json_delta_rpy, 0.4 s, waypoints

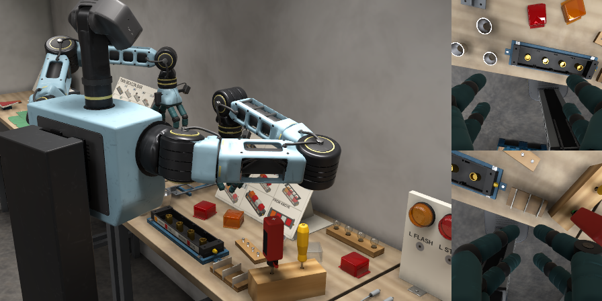R 328 -156 1142, 0 0 -100, 11 -99 0, 14, tips 19 -15 131, 19 15 131, -19 15 131, -19 -15 131. L 466 203 1196, 1 0 -100, -7 -100 0, 86, tips 19 50 131, 19 -52 131, -19 -52 131, -19 51 131. Base. Camera -641 -935 1666, 73 60 -33, 63 -77 -1

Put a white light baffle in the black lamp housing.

{"right": {"position": {"x": 0.2, "y": 0.3, "z": -47.3}, "rotation": {"roll": 0.4, "pitch": -0.1, "yaw": 39.1}, "thumb": {"thumb_x": 0.0, "thumb_y": -0.2, "thumb_z": 0.1}, "index": {"index_x": 0.0, "index_y": 0.1, "index_z": -0.4}, "middle": {"middle_x": 0.0, "middle_y": 0.1, "middle_z": -0.4}, "ring": {"ring_x": 0.0, "ring_y": -0.1, "ring_z": -0.4}}, "left": {"position": {"x": -97.6, "y": 44.1, "z": -0.4}, "rotation": {"roll": -0.1, "pitch": 0.4, "yaw": -7.9}, "grip": 0.46, "thumb": {"thumb_x": 0.0, "thumb_y": -18.4, "thumb_z": 0.0}, "index": {"index_x": 0.0, "index_y": 17.8, "index_z": 0.0}, "middle": {"middle_x": 0.0, "middle_y": 17.8, "middle_z": 0.0}, "ring": {"ring_x": 0.0, "ring_y": -17.8, "ring_z": 0.0}}}
